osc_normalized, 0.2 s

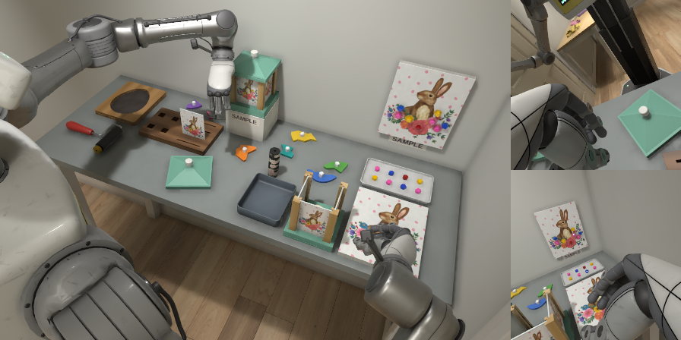R 571 -328 210, 25 70 -67, 94 -34 0, 30, tips 15 27 134, 25 74 135, 6 74 135, -11 74 131. L 660 238 183, 2 -4 -100, 76 65 -1, 14, tips 16 -35 134, 26 -66 136, 7 -66 135, -11 -43 71. Base. Camera 38 -484 892, 52 48 -71, 69 -72 3

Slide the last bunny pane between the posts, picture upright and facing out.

[0.000, 0.002, 0.001, 0.000, 0.000, 0.000, 0.42, 0.000, 0.000, 0.000, 0.000, 0.000, 0.000, 0.000, 0.000, 0.000, 0.000, 0.000, 0.000, -0.013, 0.276, -0.010, -0.074, -0.074, -0.195, 0.73, 0.000, 0.000, 0.000, 0.000, 0.000, 0.000, 0.000, 0.000, 0.000, 0.000, 0.000, 0.000, 0.000, 0.000, 0.000]
